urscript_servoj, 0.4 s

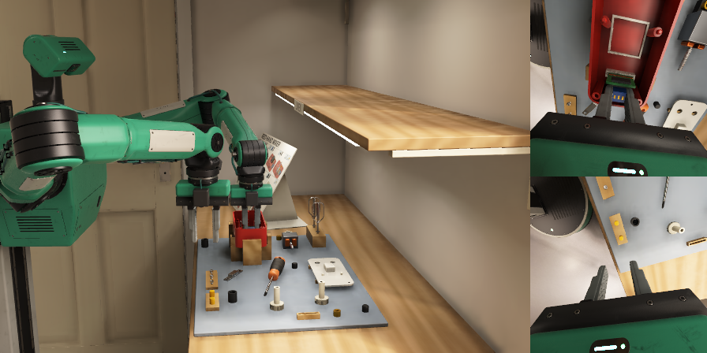R joints 130 58 -122 123 -72 81 -30, 469 -278 183, 0 1 -100, 100 -4 0, 36. L joints 105 20 -108 98 -77 76 -11, 563 27 102, -1 1 -100, 100 9 -1, 19. Torso joints 606. Base. Camera 595 -1499 577, 0 98 -21, 100 -1 -1
servoj([2.2611, 1.0076, -2.1335, 2.1459, -1.2554, 1.4151, -0.5163]) # right
rq_move(172) # right
servoj([1.8400, 0.3431, -1.8925, 1.7034, -1.3416, 1.3223, -0.1952]) # left
rq_move(211) # left
set_torso([0.606])
set_base([0.000, 0.000, 0.0000])

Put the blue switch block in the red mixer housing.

servoj([2.2617, 1.0088, -2.1336, 2.1481, -1.2562, 1.4147, -0.5151]) # right
servoj([1.8419, 0.3441, -1.8919, 1.7081, -1.3418, 1.3220, -0.1914]) # left
rq_move(255) # left
set_base([0.000, 0.000, 0.0002])
